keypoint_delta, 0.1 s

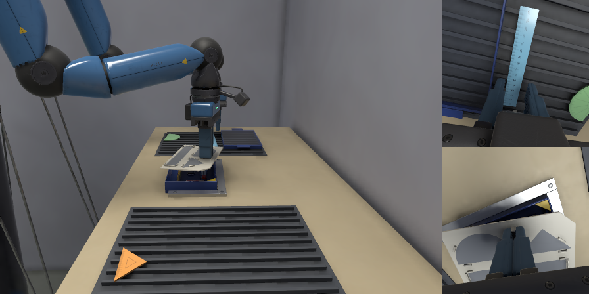R -32 244 774, 1 100 0, -18 0 -98, 5. L -29 268 1141, -1 100 0, -100 -1 -10, 31. Base. Camera 317, 0 29 96, 100 -1 0

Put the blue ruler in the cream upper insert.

R497501513495500498502501507 B500500500
